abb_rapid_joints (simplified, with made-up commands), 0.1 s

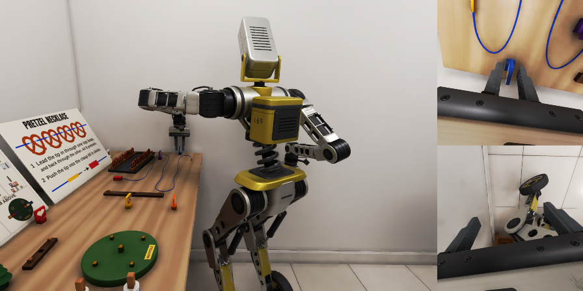R joints -57 0 19 135 15 -80 94, 80 -302 661, 0 -2 -100, -96 30 0, 110. L joints 89 32 -106 87 90 -74 24, 489 150 817, 0 0 -100, 52 86 0, 26. Torso joints 362. Base. Camera -709 678 1208, 80 -53 -27, -54 -84 4
T_ROB_R: MoveAbsJ [-57.5,0.3,18.8,135.3,15.3,-79.7,94.2], v10, fine, tool0;
T_ROB_R: g_MoveTo 110.0;
T_ROB_L: MoveAbsJ [89.3,32.0,-106.0,86.6,90.5,-73.7,23.6], v10, fine, tool0;
T_ROB_L: g_MoveTo 25.9;
Set_torso [362.0];
Set_base [0.0,0.0,0.0];

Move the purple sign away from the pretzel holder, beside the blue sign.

T_ROB_L: MoveAbsJ [91.0,32.6,-105.0,87.6,91.5,-75.6,23.7], v80, fine, tool0;
